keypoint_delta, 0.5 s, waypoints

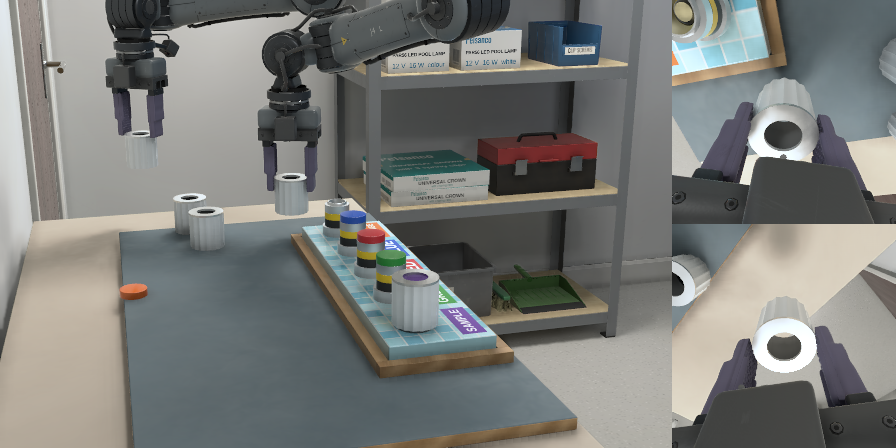R -345 303 1598, 0 100 0, -93 0 37, 54. L -76 367 1459, 0 100 0, -99 0 13, 53. Base. Camera 474, 0 29 96, 100 1 0

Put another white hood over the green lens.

R500500500492500503507500497 L500436500508500483493500517 B500500500
